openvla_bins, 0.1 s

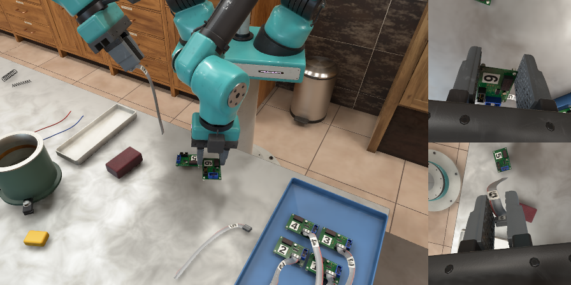R -167 -168 656, 54 70 46, -14 62 -77, 16. L -7 29 722, -11 71 70, 99 4 12, 39. Camera 1395, -1 -73 -68

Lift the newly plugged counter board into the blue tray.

128 128 128 128 128 128 19 127 122 122 136 96 112 70
